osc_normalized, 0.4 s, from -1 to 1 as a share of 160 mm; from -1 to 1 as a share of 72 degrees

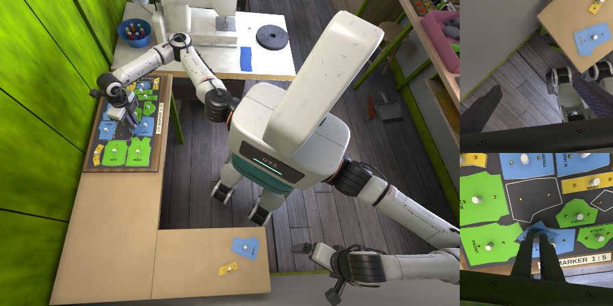R 181 -593 80, 0 0 -100, -97 -26 0, 12. L 300 280 200, 0 0 -100, 0 -100 0, 128. Base. Camera 440 -27 958, -39 -14 -91, -51 86 9

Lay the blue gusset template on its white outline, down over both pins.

[-0.442, -0.465, -0.012, 0.003, 0.001, 0.035, 0.86, 0.000, 0.000, 0.000, 0.000, 0.000, 0.000, -1.00, 0.000, 0.000, 0.000]
